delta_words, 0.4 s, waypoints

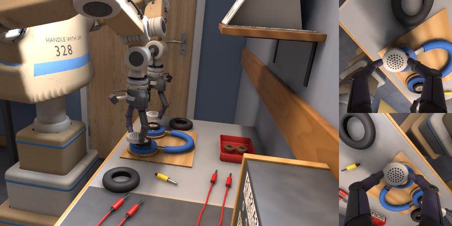R -80 348 750, 0 100 0, -55 0 84, 52, tips 0 -34 145, 0 35 146. L -39 348 952, -1 100 0, 77 1 -64, 52, tips 0 34 145, 0 -35 146. Base. Camera 419, 2 34 94, 100 -6 0

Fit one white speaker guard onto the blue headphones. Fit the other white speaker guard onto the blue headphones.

R right 19 down 9 away 37 cw 41 close 15t500535487i500450477 L right 2 down 11 near 28 cw 18 close 15t500466487i500550477 B500500500
